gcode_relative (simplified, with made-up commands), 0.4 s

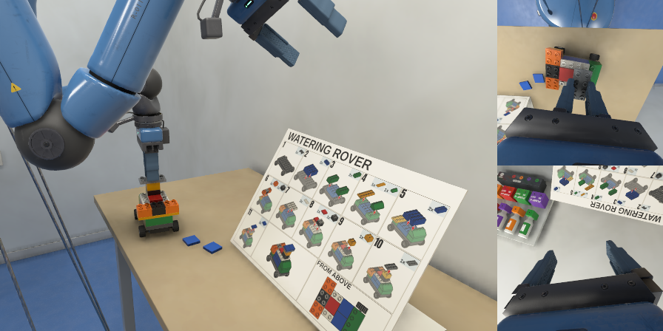R 550 -249 456, 81 -6 -58, -25 86 -44, 94. L 322 115 135, 1 -1 -100, -10 99 -1, 25. Base. Camera 293 -762 449, 29 90 -32, 95 -30 3

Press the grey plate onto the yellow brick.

T2 G91 G1 X0.1 Y-0.5 Z-6.6 A0.0 B0.0 C0.0 S0.0
